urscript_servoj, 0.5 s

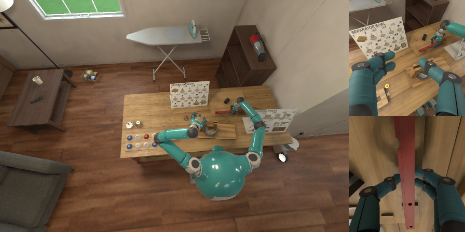R joints 85 54 -69 58 89 -86 -158, 603 -318 904, 0 0 -100, -100 0 0, 21, tips 0 -18 145, 12 20 146, -12 20 146. L joints 97 72 -12 127 95 -99 141, 377 152 1333, 71 -41 -57, -50 -87 -1, 45, tips 0 32 145, 12 -31 147, -12 -30 147. Torso joints 471. Base. Camera -71 399 2351, 42 -5 -91, -9 -100 1
servoj([1.4775, 0.9370, -1.2112, 1.0179, 1.5551, -1.4932, -2.7585]) # right
rq_move(213) # right
set_thumb([0.000, -0.018, 0.145]) # right
set_index([0.012, 0.020, 0.146]) # right
set_middle([-0.012, 0.020, 0.146]) # right
servoj([1.6908, 1.2619, -0.2148, 2.2170, 1.6589, -1.7202, 2.4643]) # left
rq_move(164) # left
set_thumb([0.000, 0.032, 0.145]) # left
set_index([0.012, -0.031, 0.147]) # left
set_middle([-0.012, -0.030, 0.147]) # left
set_torso([0.471])
set_base([0.000, 0.000, 0.0000])

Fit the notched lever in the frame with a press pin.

servoj([1.5422, 0.9667, -1.1809, 1.0306, 1.5697, -1.5848, -2.7554]) # right
rq_move(243) # right
set_thumb([0.000, 0.006, 0.133]) # right
set_index([0.012, -0.001, 0.138]) # right
set_middle([-0.012, -0.001, 0.138]) # right
set_base([0.000, 0.000, -0.0001])
